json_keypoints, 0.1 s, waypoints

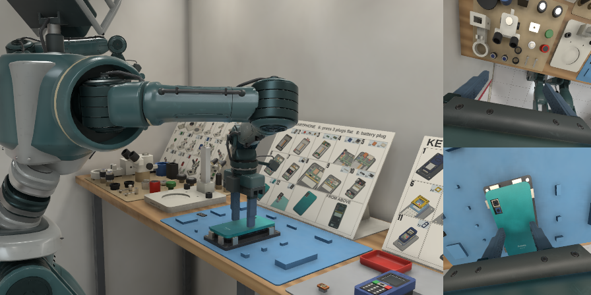R 412 -197 49, 0 0 -100, -1 -100 0, 51. L 365 430 295, 0 0 -100, 0 -100 0, 110. Base. Camera -278 -1026 415, 59 79 -17, 80 -60 1
{"right": {"points": [412.8, -197.1, 169.3, 412.9, -161.8, 49.3, 411.9, -232.3, 49.3]}, "left": {"points": [365.4, 430.0, 415.4, 365.5, 365.0, 295.4, 365.3, 495.0, 295.4]}, "base": [0.0, 0.0, 0.000]}

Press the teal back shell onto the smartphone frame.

{"right": {"points": [413.1, -196.2, 163.4, 413.1, -166.4, 43.3, 412.3, -226.5, 43.5]}, "base": [-0.3, -0.1, 0.001]}
